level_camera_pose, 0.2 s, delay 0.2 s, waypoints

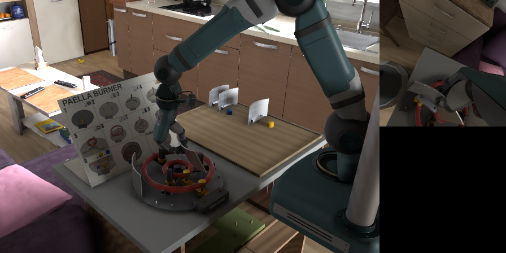R -18 553 927, 54 80 24, -74 59 -31, 0, tips 15 39 123, 22 53 124, 4 53 124. Base. Camera 751, 0 46 89, 100 -1 0
R495638482554580524426559469000t500500500i500500500m500500500 B500500500

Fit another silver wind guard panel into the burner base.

R483641467534580549453560435000t501511496i499492497m500496498
